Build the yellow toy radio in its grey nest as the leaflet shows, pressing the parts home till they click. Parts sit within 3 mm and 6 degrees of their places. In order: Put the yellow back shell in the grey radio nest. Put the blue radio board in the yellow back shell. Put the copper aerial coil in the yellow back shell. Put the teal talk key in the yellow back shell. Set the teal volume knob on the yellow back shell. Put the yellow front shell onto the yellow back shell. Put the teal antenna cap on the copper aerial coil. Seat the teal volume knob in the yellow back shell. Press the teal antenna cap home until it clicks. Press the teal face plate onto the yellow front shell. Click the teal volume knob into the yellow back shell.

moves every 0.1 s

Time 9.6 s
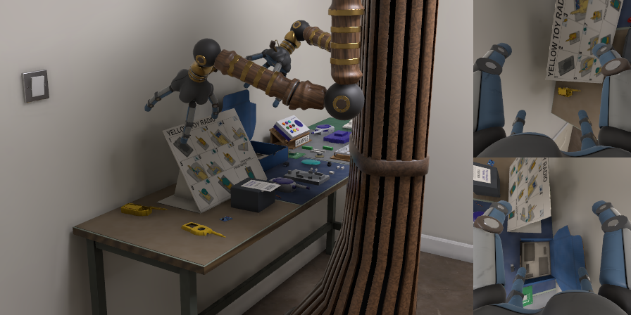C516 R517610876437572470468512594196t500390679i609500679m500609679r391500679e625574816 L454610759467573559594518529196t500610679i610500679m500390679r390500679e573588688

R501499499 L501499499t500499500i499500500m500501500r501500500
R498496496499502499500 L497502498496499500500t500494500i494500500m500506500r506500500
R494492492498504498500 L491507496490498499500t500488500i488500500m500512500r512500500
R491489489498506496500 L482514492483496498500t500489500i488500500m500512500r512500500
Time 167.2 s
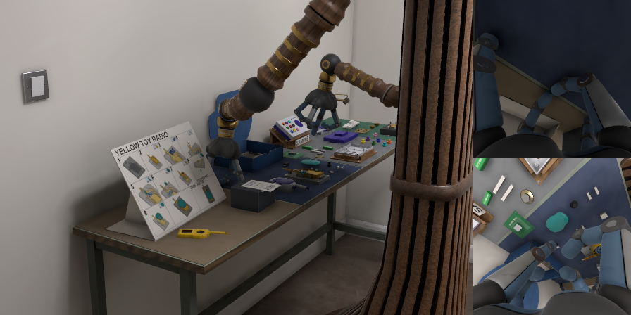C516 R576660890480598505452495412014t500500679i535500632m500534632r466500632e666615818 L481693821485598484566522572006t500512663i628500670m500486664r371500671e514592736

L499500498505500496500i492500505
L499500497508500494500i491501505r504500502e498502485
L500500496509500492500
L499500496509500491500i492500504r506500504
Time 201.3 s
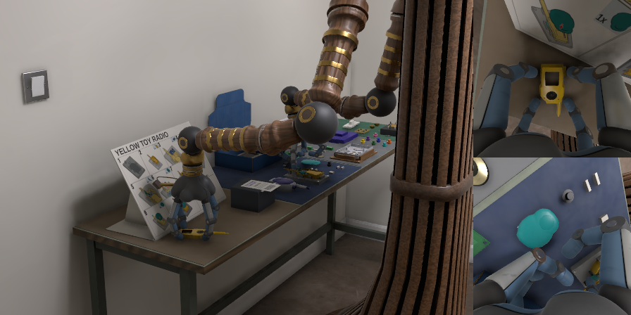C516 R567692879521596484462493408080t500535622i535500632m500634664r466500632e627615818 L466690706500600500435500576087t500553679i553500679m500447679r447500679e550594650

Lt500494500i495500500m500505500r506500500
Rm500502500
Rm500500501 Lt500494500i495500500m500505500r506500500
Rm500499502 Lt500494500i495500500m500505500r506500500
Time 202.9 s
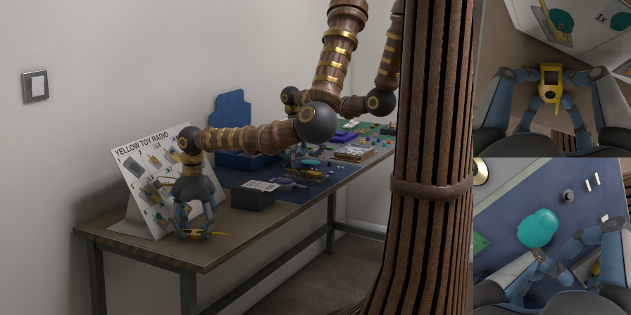C516 R567692879521596484462493408086t500535622i535500632m500640661r466500632e627615818 L466690706501600500435500576068t500542678i544499678m501454679r461503677e550594651

Rm500503498
Li478504491r514492495
Rm500501499
Lm499524491r514491495
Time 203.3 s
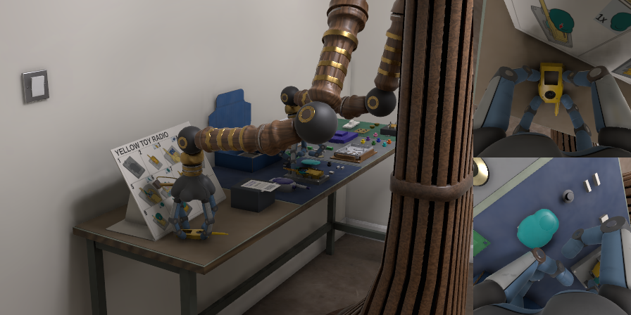C516 R567692879521596484462493408087t500535622i535500632m500642660r466500632e627615818 L466690706501600500435500576068t500542678i544499678m501454679r461503677e550594651

L501497500
L501493500i478505491r514490495
L501489501500502501500
L502487502500505502500
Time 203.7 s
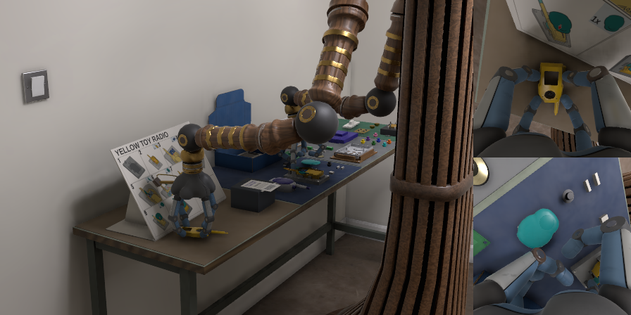C516 R567692879521596484462493408087t500535622i535500632m500641660r466500632e627615818 L466688706500600500436500577067t500541678i544499678m502454679r461502677e550594650

L503487505499512504500e497491489
L504488510499520506500i477507491m496521492r514490494e494487485
L506489514498526507500e494485484
Rm500501499 L507489517498529508500e493484485
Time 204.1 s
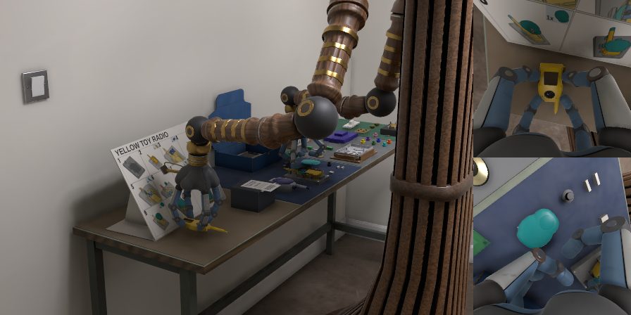C516 R567692879521596484462493408087t500535622i535500632m500641660r466500632e627615818 L467683710492600499460497592064t500540678i544498678m503456678r461501678e549589644

L508489518497530509500e491483485
L509489519497530508500t501487495i478508491m495521492r514490494e488483486
L510489522496529508500e486484489
L512488524496529508500e484484491
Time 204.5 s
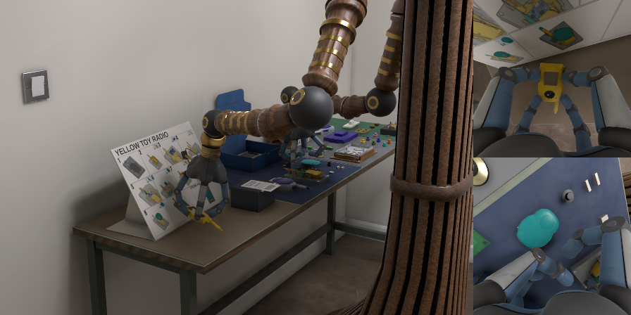C516 R567692879521596484462493408087t500535622i535500632m500641660r466500632e627615818 L470678719479598501505500600064t500540678i544498678m503456678r461501678e544581637

L515486529496529508500e482484494
L519484534496529508500t501487495i478509491r514488494e480486498
L524482540497527507500e479490502
L528480544499523505500e479495507
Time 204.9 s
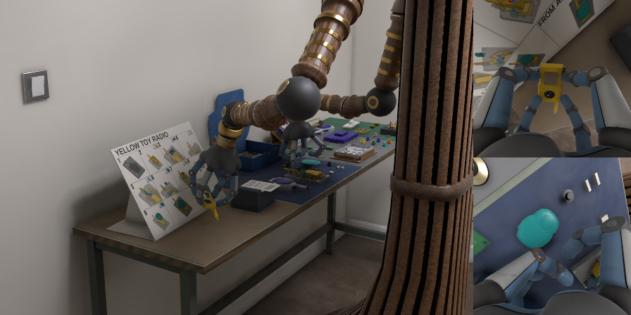C516 R567692879521596484462493408087t500535622i535500632m500641660r466500632e627615818 L477672734468595506547509588064t500540678i544498678m503456678r461501678e536575636

L531479546500518503500e481501512
Rm500501499 L533481546501515502500t501487495i478510491m493521492e483505516
L534483546502513501500e485509520
L536484546502512499500e486511523
